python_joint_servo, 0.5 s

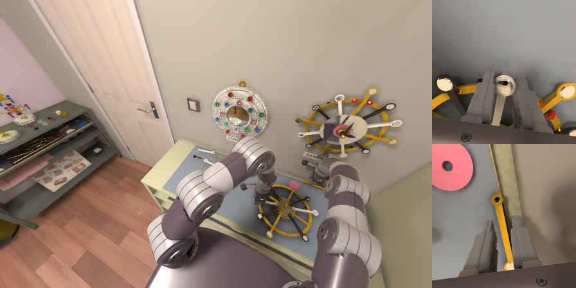R joints 10 72 10 39 0 48 82, 658 -297 859, 19 -4 -98, 98 -3 19, 22. L joints -31 40 25 89 1 26 -47, 411 -27 858, -1 0 -100, 98 22 -1, 26. Torso joints 732. Base. Camera 18 32 1610, 64 29 -71, 41 -91 0
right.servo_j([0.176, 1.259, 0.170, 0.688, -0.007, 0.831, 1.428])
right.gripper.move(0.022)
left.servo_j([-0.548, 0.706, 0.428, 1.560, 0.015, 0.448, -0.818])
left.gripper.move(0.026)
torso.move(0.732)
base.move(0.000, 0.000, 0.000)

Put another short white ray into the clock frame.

right.servo_j([0.188, 1.375, 0.139, 0.609, -0.004, 0.822, 1.415])
left.servo_j([-0.549, 0.741, 0.439, 1.540, 0.016, 0.421, -0.817])
left.gripper.move(0.000)
